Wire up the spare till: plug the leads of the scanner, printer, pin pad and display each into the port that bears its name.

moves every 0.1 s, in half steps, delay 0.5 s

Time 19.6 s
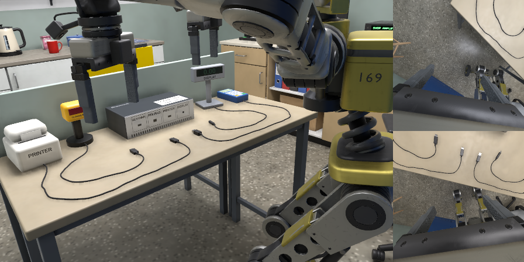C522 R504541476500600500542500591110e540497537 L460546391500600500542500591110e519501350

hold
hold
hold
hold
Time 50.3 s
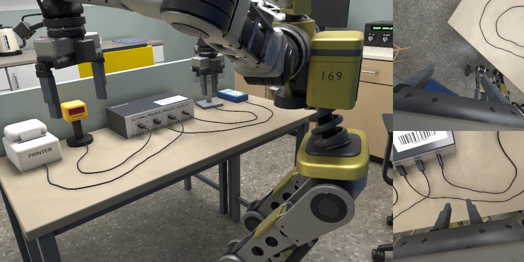C522 R508579531500600500579500562035e555512584 L442546400500600500542500591110e501501359

done
